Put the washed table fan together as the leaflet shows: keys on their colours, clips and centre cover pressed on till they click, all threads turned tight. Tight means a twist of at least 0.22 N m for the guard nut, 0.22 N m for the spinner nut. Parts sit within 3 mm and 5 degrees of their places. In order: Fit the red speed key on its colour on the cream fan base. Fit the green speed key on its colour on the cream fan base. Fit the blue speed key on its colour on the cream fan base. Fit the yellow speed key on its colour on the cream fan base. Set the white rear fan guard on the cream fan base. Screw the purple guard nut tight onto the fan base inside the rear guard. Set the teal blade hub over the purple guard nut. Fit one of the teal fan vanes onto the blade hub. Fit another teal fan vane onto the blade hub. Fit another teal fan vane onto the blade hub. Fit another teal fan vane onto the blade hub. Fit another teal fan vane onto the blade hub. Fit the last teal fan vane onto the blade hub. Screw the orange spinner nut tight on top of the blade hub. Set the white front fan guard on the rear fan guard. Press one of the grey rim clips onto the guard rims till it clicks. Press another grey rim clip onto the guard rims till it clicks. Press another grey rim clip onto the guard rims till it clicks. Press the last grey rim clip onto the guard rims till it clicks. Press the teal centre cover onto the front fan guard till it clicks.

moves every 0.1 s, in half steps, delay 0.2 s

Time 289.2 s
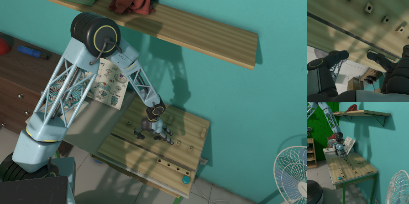C546 R532755420502600499600498497051t500462662i530624657m500536664r470624657e472591399

R612538416500508497500
R609538419499508499500
R601536425499506499500
R592532428501506499500
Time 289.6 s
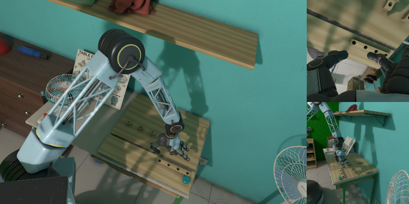C546 R555763403502600500600498492052t500461662i530625657m500537664r470625657e491600392

R583528438501506499500
R573526445500506497500
R560524455500504497500
R548524463500504497500
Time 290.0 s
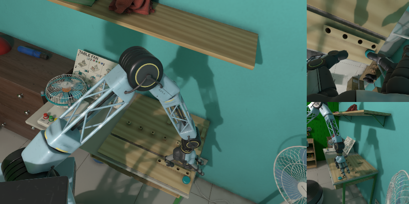C546 R575771388502600500599498487052t500461662i530625657m500537664r470625657e504609386

R536524471
R522524483
R511518491
R503508497500502500500
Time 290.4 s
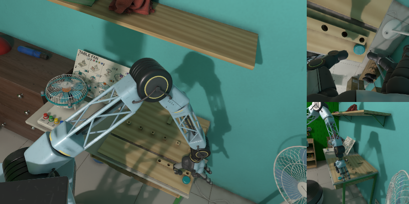C546 R583776382502600499599498486052t500461662i530625657m500537664r470625657e511615383

R500502500
hold
hold
R497512497500500497500
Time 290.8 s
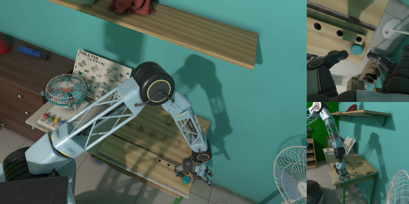C546 R584777381502600499599498485052t500461662i530625657m500537664r470625657e512616383

R496526496
R494536497
R499532499
R499524499
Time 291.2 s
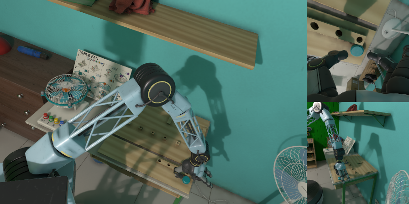C546 R583781381503600499599497485052t500461662i530625657m500537664r470625657e513618383

R499518499t500502497m500499498
R500512500t500503498i500499501m500497499r500499501
R501508501t500507497i500496504m500490498r500496503
R500506500t500502498i500501500m500498498r500500499
